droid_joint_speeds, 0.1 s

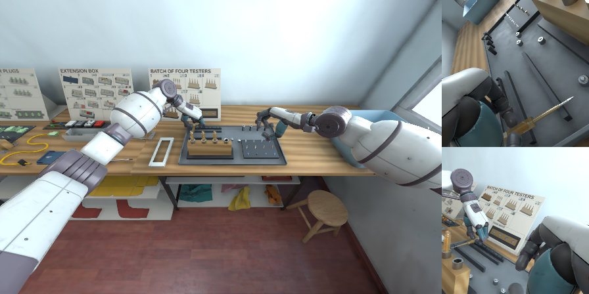R joints 78 64 -54 114 78 -31 20, 728 -170 142, 14 52 -84, 84 39 38, 10, tips 24 37 133, 26 80 135, 8 54 93. L joints 90 28 -48 67 80 -76 -67, 904 150 31, 20 7 -98, -4 100 6, 0, tips 24 -42 133, 27 -71 136, 9 -54 88. Torso joints 392. Base. Head 0 45. Camera 232 0 545, 71 0 -71, 0 -100 0

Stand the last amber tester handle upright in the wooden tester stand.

[0.00, 0.00, 0.00, -0.01, 0.00, 0.00, 0.00, 0.92, 0.000, 0.000, 0.000, 0.000, 0.000, 0.000, 0.000, 0.000, 0.000, 0.09, 0.01, 0.03, 0.14, 0.00, -0.12, 0.17, 1.00, 0.001, -0.013, -0.007, 0.000, 0.000, 0.000, 0.000, 0.000, -0.014, 0.000, 0.000, 0.000, 0.00, 0.00, 0.00]
